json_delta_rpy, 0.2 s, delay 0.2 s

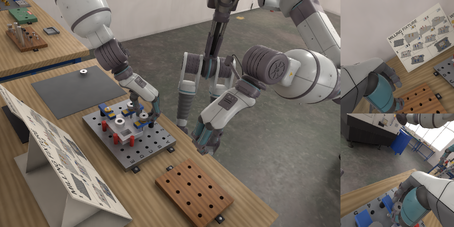R 433 -284 101, 0 2 -100, 32 95 2, 22, tips 22 36 153, 33 74 153, 10 82 155. L 665 -85 227, 0 0 -100, -71 71 0, 28, tips 22 -34 153, 34 -82 155, 9 -82 154. Camera 1188 -231 755, -76 4 -64, -4 99 12

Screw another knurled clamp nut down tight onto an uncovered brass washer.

{"right": {"position": {"x": 0.1, "y": 0.1, "z": 0.0}, "grip": 0.02, "thumb": {"thumb_x": -2.3, "thumb_y": -18.1, "thumb_z": 7.0}, "index": {"index_x": 1.0, "index_y": 5.7, "index_z": 1.9}, "middle": {"middle_x": 0.8, "middle_y": 11.3, "middle_z": 5.1}}, "left": {"position": {"x": 0.1, "y": 0.1, "z": 0.0}}}
